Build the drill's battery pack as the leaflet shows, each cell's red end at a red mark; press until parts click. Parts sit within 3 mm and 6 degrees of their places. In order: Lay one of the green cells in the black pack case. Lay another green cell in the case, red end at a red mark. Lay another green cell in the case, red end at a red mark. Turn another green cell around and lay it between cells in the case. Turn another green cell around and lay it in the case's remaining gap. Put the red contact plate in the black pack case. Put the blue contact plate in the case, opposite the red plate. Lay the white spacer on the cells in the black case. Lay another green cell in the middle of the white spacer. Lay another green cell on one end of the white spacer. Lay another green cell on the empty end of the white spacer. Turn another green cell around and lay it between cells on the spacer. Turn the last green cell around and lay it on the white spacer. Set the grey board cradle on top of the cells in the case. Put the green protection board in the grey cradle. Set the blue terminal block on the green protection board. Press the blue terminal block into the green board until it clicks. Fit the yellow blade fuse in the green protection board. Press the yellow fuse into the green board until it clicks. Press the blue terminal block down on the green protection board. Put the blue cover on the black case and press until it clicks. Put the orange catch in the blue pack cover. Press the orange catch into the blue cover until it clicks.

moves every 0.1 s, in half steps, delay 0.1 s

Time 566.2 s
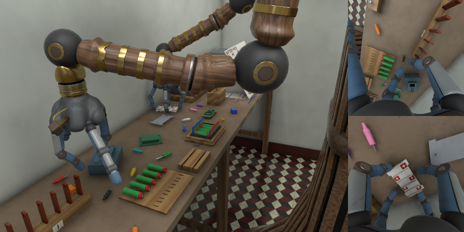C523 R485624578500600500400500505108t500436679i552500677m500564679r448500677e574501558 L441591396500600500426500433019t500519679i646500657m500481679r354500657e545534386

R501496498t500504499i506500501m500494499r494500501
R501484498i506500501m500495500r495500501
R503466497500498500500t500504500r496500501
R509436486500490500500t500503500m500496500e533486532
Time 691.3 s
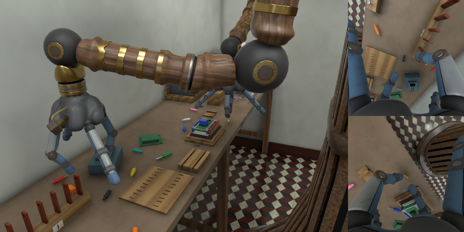C523 R556616526500600501472501404029t500475679i644500659m500524679r354500657e612481585 L441591396500600501424500435071t500545679i646500658m500455679r356500660e544534386

R501498498500490500500
hold
hold
hold
hold
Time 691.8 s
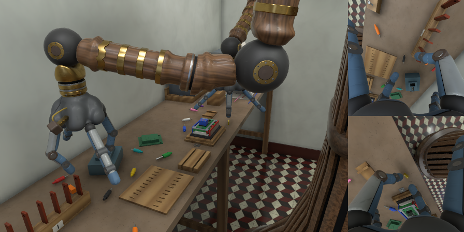C523 R556615526500600501479501402029t500475679i644500659m500524679r354500657e612481585 L441591396500600501424500435071t500545679i646500658m500455679r356500660e544534386

hold
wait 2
R501508498e504510495
R501518498500498500500e506518489
R501526498e507524485
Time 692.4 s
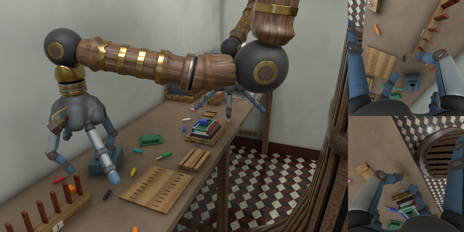C523 R556617526500600500478500402029t500475679i644500659m500524679r354500657e612482585 L441591396500600501424500435071t500545679i646500658m500455679r356500660e544534386

R501530498500498500500e507526482
R500530497e506524484
R500524497e503518487
R501516498e502512491
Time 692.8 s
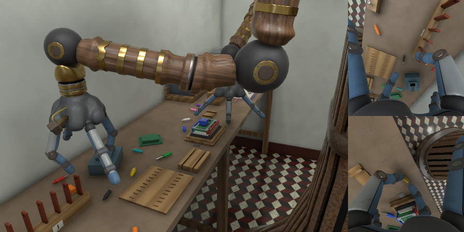C523 R556623526500600500480500402029t500475679i644500659m500524679r354500657e614487581 L441591396500600501424500435071t500545679i646500658m500455679r356500660e544534386

R501508498e502508494
hold
hold
Rt500503500i502500498m500498500
Rt500508500m500492500
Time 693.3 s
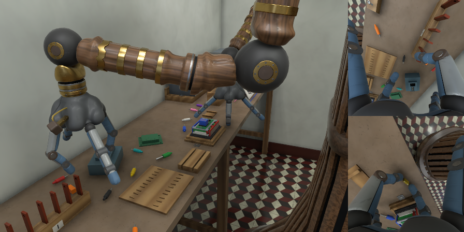C523 R556625526500600500480500402029t500475679i644500659m500524679r354500657e615489580 L441591396500600501424500435071t500545679i646500658m500455679r356500660e544534386

Rt500505500m500496500
Rt500504498i501500499m500493497r503500502
R501500498t500502500i503500497m500498500r501500500
Rt500504501m500496501r499500500
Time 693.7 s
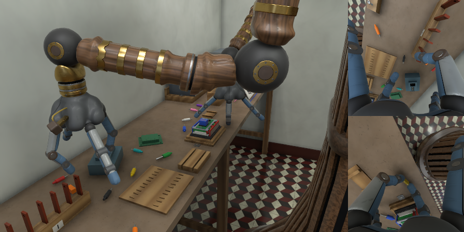C523 R556625526500600500480500402017t500481678i643500661m500518678r356500659e615489580 L441591396500600501424500435071t500545679i646500658m500455679r356500660e544534386

Rt500503499i502500498m500495498r499500500
Rt500508494i499500501m500487491r503500503
Rt500512491i495500504m500480486r507500506
Ri492500506m500483489r508500506
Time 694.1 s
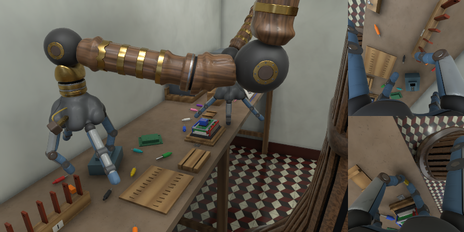C523 R556625526500600500480500402014t500483678i641500662m500516677r356500659e615489580 L441591396500600501424500435071t500545679i646500658m500455679r356500660e544534386

Rt500513493i491500506r508500506
Ri492500506m501484491r508500506
Ri492500505r508500505
R501496498i492500505r508500505
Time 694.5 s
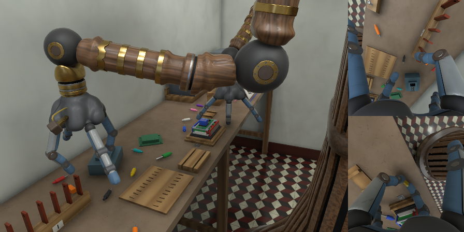C523 R556625526500600500480500402013t500483678i632500669m500516677r366500667e615489580 L441591396500600501424500435071t500545679i646500658m500455679r356500660e544534386

R501486498i496500503r508500505
R501470498500496500500i495500503m499483490r508500505
R498442496500478500500i497500502r509500505
R492418491500456500500i502500499r509500504
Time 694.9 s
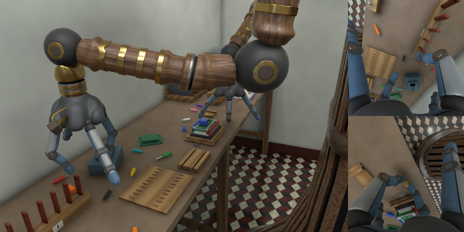C523 R556621526500600500483500401013t500483678i625500674m500516677r375500673e615487581 L441591396500600501424500435071t500545679i646500658m500455679r356500660e544534386

R477414481500436500500
R463422467500422500500m501483490r505500502e390426526
R446444453500416497500e409470500
R434468445500416497500e441516480
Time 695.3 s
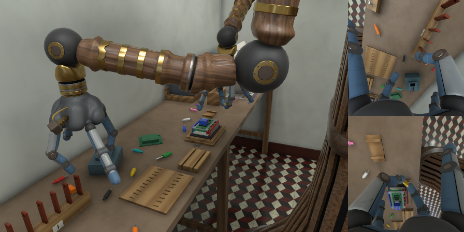C523 R551605522499600500526501403013t500483678i626500673m499516677r383500676e599471589 L441591396500600500424500435071t500545679i646500658m500455679r356500660e544534386

R431490443500420500500e435526469
R437506445500430500500e406508466
R450518456500448500500
R463526469499464502500
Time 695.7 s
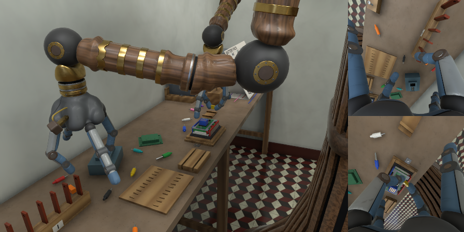C523 R535602509501600500579500439013t500483678i627500672m500516677r384500677e582473583 L441591396500600501424500435071t500545679i646500658m500455679r356500660e544534386

R480524483499478502500
R495516493499490502500
R503508497
hold
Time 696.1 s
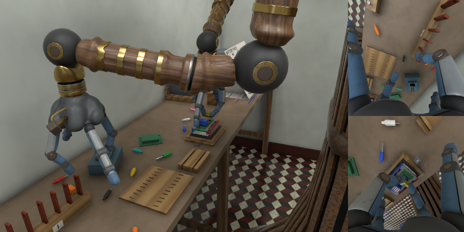C523 R530607506500600500587500451013t500483678i627500672m500516677r384500677e572474579 L441591396500600501424500435071t500545679i646500658m500455679r356500660e544534386

R503500500502500501500
hold
R501498498500500500500
hold
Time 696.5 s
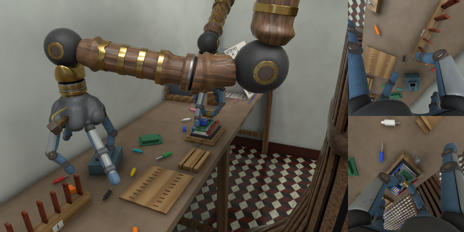C523 R531607506500600500587500451013t500483678i627500672m500516677r384500677e572475578 L441591396500600501424500435071t500545679i646500658m500455679r356500660e544534386

hold
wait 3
Rm499484491
R500500500
R502504501499498502500
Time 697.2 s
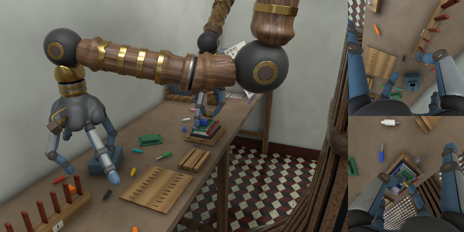C523 R531607506500600500587500451013t500483678i627500672m500516677r384500677e572475578 L441591396500600501424500435071t500545679i646500658m500455679r356500660e544534386

R502510501497494503500
R500512503496494505500
R500512503496494505500
R503510503m501483490
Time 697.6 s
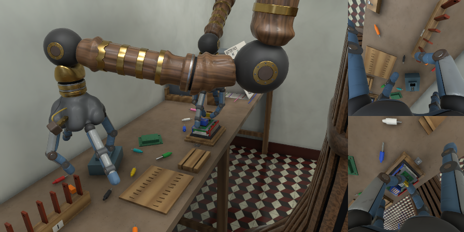C523 R530609506498600498589501454013t500484678i627500672m498516677r384500677e573475579 L441591396500600501424500435071t500545679i646500658m500455679r356500660e544534386

R503508500
R501504498
hold
hold
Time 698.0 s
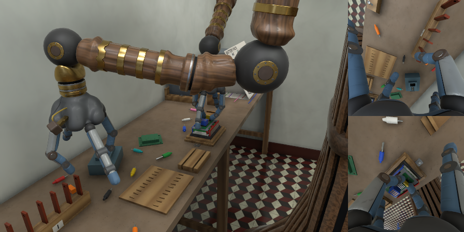C523 R530611507497600497590501455013t500484678i627500672m499516677r384500677e574476579 L441591396500600501424500435071t500545679i646500658m500455679r356500660e544534386

R501500498
R503502500t500509495m501487493
R503502500t500503498i501500500m500496498
Rt500499500m500501500
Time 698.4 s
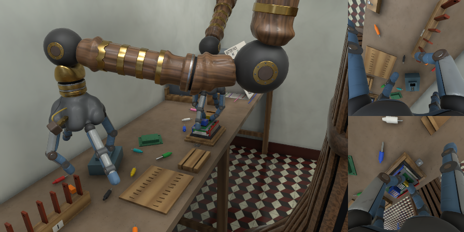C523 R530611507497600497590501455014t500483678i627500672m499517677r384500677e574476578 L441591396500600501424500435071t500545679i646500658m500455679r356500660e544534386

Rt500499500m500501500
Rt500498500i500500501m500502500
Rt500498500i498500502
Rt500497500i501500500m500503500r498500499
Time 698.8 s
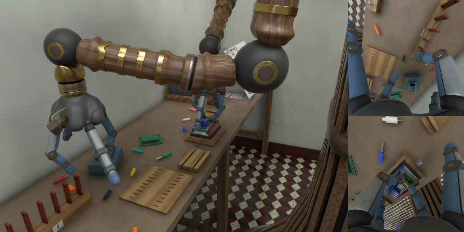C523 R530611507497600497590501455018t500481678i628500672m499519678r384500677e574476578 L441591396500600501424500435071t500545679i646500658m500455679r356500660e544534386

Ri503500498m500502500r494500498
Rt500497500i510500493m500503500r485500492
Ri507500495m501502501r483500490
Rt500498501i513500490m501502501r484500490
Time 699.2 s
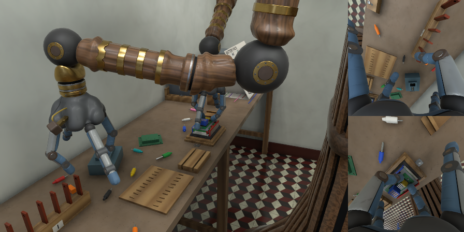C523 R530611507497600497590501455024t500478678i631500670m499522678r375500672e574476578 L441591396500600501424500435071t500545679i646500658m500455679r356500660e544534386

Ri508500494r486500490
Rm500501500r489500492
Ri505500496r491500493
Ri505500495
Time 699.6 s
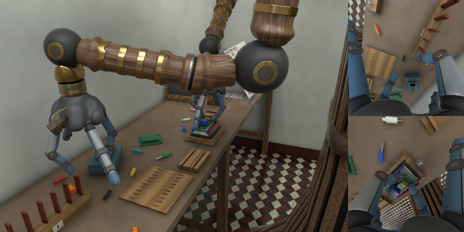C523 R530611507497600498590501455027t500476679i640500663m500523679r358500661e574476578 L441591396500600501424500435071t500545679i646500658m500455679r356500660e544534386

Ri505500495
Ri505500496
Ri505500496
R501500498501500498500
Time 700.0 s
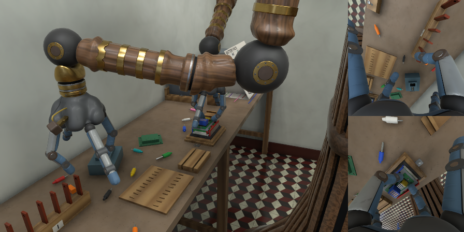C523 R530611507497600498590501455028t500476679i642500662m500523679r354500658e574476578 L441591396500600501424500435071t500545679i646500658m500455679r356500660e544534386

R500500497507500495500i504500497
R498498493514500493500
R496498492518502491500
R496498492519502490500
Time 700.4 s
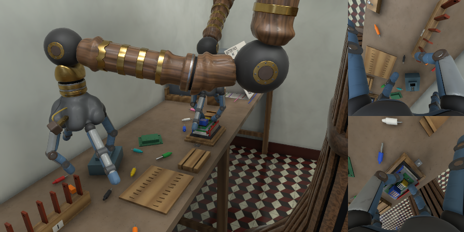C523 R530611506501600504589501455028t500476679i646500658m500523679r354500658e569476576 L441591396500600501424500435071t500545679i646500658m500455679r356500660e544534386

R499498492519502490500
R500498490519502490500
R498500493520502488500
R498500493519500490500
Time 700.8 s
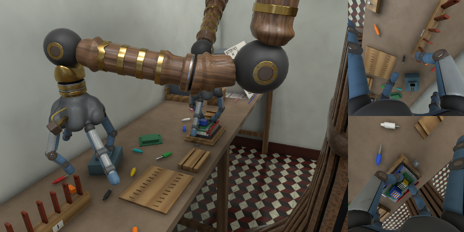C523 R530611505509598518589500454028t500476679i645500658m500523679r354500658e560479568 L441591396500600501424500435071t500545679i646500658m500455679r356500660e544534386

R498500493518500491500
R499498494514502493500
R500498497508502496500
hold
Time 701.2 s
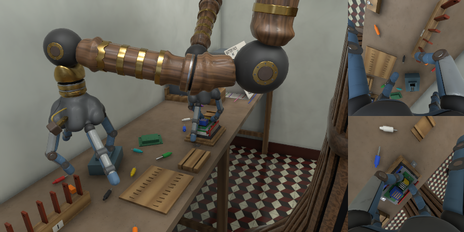C523 R529611505515595528588500453028t500476679i645500658m500523679r354500658e552481560 L441591396500600501424500435071t500545679i646500658m500455679r356500660e544534386

hold
hold
hold
hold
Rt500503500m500498500
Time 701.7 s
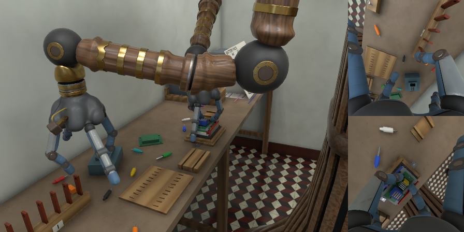C523 R529611505516594530588500453028t500476679i645500658m500523679r354500658e551482559 L441591396500600501424500435071t500545679i646500658m500455679r356500660e544534386

Rt500509500m500492500
Rt500502499m500499499
Rt500504498i499500501m500493497r503500502
Rt500504500i501500499m500496500r500500499
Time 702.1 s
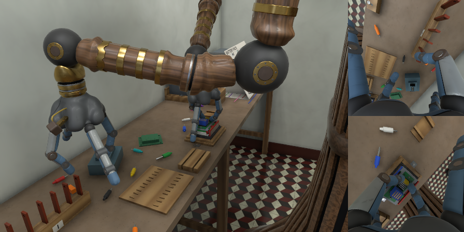C523 R529611505516594530588500453018t500482679i645500658m500519679r354500658e551482559 L441591396500600501424500435071t500545679i646500658m500455679r356500660e544534386

Rt500503501m500498502r499500499
Rt500499500m500501500
Rt500502497i499500501m500495495r502500502
Rt500505496i495500504m500490493r507500506
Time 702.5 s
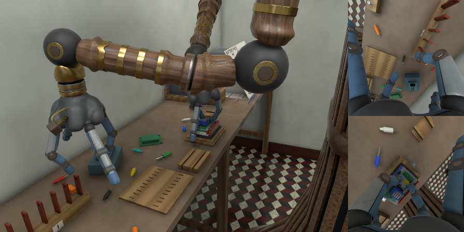C523 R529611505516594530588500453017t500483679i645500659m500519680r354500657e551481559 L441591396500600501424500435071t500545679i646500658m500455679r356500660e544534386

Rt500506496i491500507r508500506
Rt500506497i491500507r508500506
R503498503492500504500i492500506r508500506
R506498505485500508500i492500505r508500505
